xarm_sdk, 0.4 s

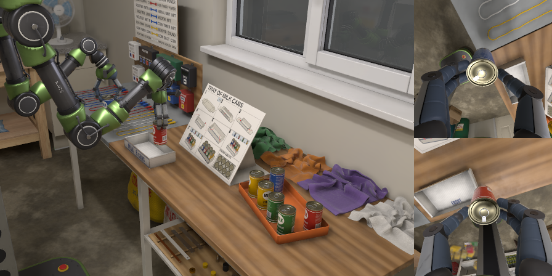R 524 -153 999, -1 0 -100, -26 -96 1, 46, tips 0 -31 145, 12 32 146, -12 32 147. L 470 216 1002, 0 0 -100, 85 -53 0, 46, tips 0 32 145, 12 -31 146, -12 -32 146. Base. Camera -206 -1531 1638, 52 75 -41, 83 -56 1
right.set_servo_cartesian([523.7, -152.6, 999.1, 179.7, 0.3, -15.2])
right.set_gripper_position(311)
right.move_thumb(0.0, -31.2, 144.8)
right.move_index(11.5, 31.6, 146.4)
right.move_middle(-11.5, 32.3, 146.8)
left.set_servo_cartesian([469.5, 216.5, 1002.4, -179.8, 0.2, 58.0])
left.set_gripper_position(312)
left.move_thumb(0.0, 31.9, 144.9)
left.move_index(11.5, -31.4, 146.5)
left.move_middle(-11.5, -31.5, 146.5)
base.move(0.0, 0.0, 0.0)

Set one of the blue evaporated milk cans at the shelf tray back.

right.set_servo_cartesian([549.7, -34.4, 995.4, 180.1, -0.1, -0.5])
right.set_gripper_position(210)
right.move_thumb(0.0, -14.0, 140.1)
right.move_index(11.5, 15.7, 142.5)
right.move_middle(-11.5, 19.0, 143.6)
left.set_servo_cartesian([469.6, 216.7, 1002.9, -179.8, 0.2, 58.0])
left.set_gripper_position(214)
left.move_thumb(0.0, 16.4, 141.6)
left.move_index(11.5, -18.0, 144.0)
left.move_middle(-11.5, -17.1, 143.1)
base.move(0.0, -0.1, 0.0)
